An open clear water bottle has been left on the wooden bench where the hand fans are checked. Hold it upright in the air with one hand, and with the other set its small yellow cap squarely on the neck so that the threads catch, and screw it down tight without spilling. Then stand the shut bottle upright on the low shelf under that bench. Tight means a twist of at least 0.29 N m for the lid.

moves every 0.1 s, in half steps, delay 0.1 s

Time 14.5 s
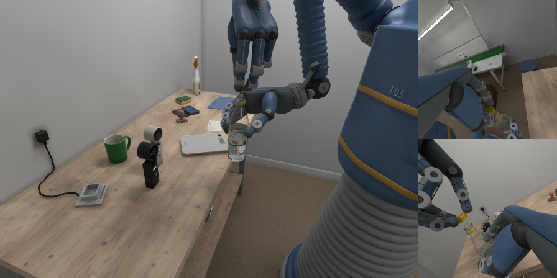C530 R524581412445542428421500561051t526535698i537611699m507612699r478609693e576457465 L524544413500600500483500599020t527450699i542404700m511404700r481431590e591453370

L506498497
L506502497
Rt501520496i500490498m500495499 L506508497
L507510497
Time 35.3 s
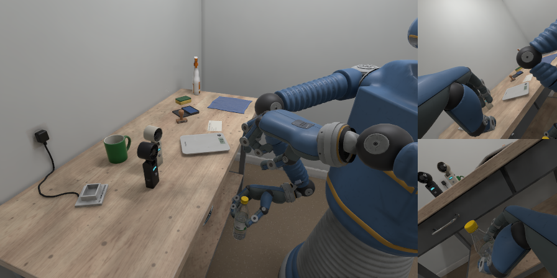C530 R536703430434544440433500574050t527535698i537610699m508612699r478607693e562589465 L538592390466585540555553435040t526458698i542392699m511392700r482435606e638550252

R443610552505518495500e511572524
R441608554505516495500e513570526
R439608554505514493500e514568530
R439606556505512493500e516568532
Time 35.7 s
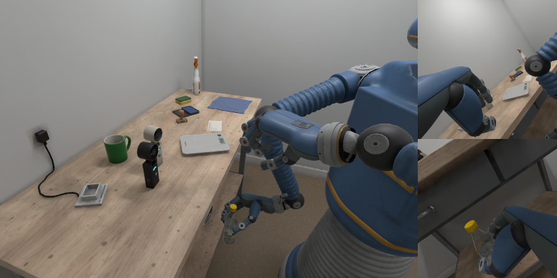C530 R526722438428545447441500581050t527535698i537610699m508612699r478607693e564603469 L538592390466585540555553435040t526458698i542392699m511392700r482435606e638550252

R439606556e520570531
R438606559503508495500e524574530
R438604561
R439604562
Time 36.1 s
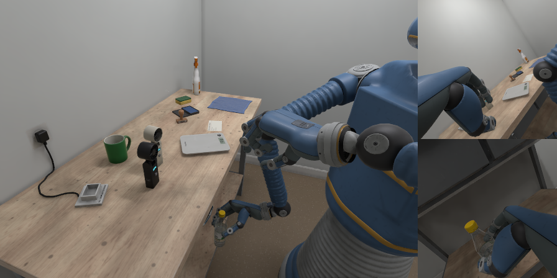C530 R515741448426547451445500583050t527535698i537610699m508612699r478607693e569616474 L538592390466585540555553435040t526458698i542392699m511392700r482435606e638550252

R439602564
R440600568503500495500
R442594570503498495500
R446586571503496495500
